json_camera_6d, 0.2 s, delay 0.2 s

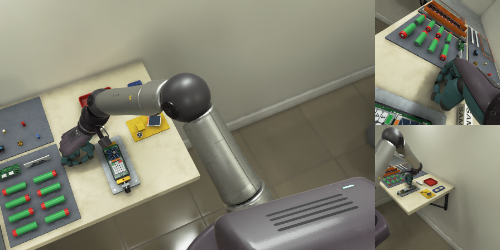R -321 113 1184, 2 61 79, -92 32 -22, 1, tips 18 35 106, 18 58 108, 7 43 68, -10 41 60, -21 40 54. Base. Camera 1089, 3 -50 -87
{"arm": {"position": [-0.321, 0.113, 1.184], "rotation": [0.384, 0.727, -0.569, -0.923, 0.319, -0.216], "gripper": 0.001, "thumb": [0.018, 0.035, 0.106], "index": [0.018, 0.058, 0.108], "middle": [0.007, 0.043, 0.068], "ring": [-0.010, 0.041, 0.060], "little": [-0.021, 0.040, 0.054]}, "base": [0.000, 0.000, 0.000]}

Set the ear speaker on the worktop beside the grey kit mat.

{"arm": {"position": [-0.321, 0.113, 1.184], "rotation": [0.385, 0.727, -0.568, -0.923, 0.319, -0.216], "gripper": 0.002, "thumb": [0.018, 0.033, 0.106], "index": [0.018, 0.060, 0.108], "middle": [0.006, 0.043, 0.068], "ring": [-0.010, 0.041, 0.060], "little": [-0.021, 0.040, 0.055]}, "base": [0.000, 0.000, 0.000]}
